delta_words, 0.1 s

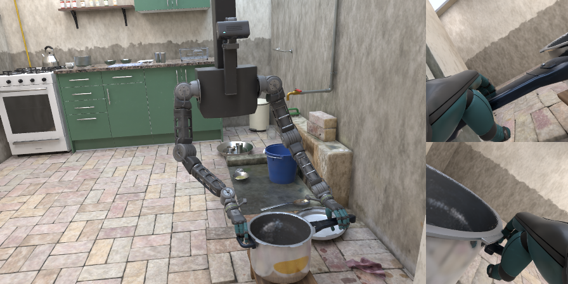R 90 863 1171, 13 88 -47, 21 -48 -85, 27, tips 13 19 123, 14 81 125, 7 42 70, -10 41 65. L 527 873 1243, 4 78 -62, -21 61 76, 58, tips 15 -10 124, 21 -83 125, 4 -83 125, -12 -84 122. Base. Camera 1164, -2 32 95, 100 6 0

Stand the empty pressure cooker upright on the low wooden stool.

R left 3 down 2 away 5 tipaway 1 close 2t500500500i502494501m499502512r500500501 L right 1 up 9 away 5 tipaway 0 open 1t500500501i500500500m500500500r500500499 B500500500
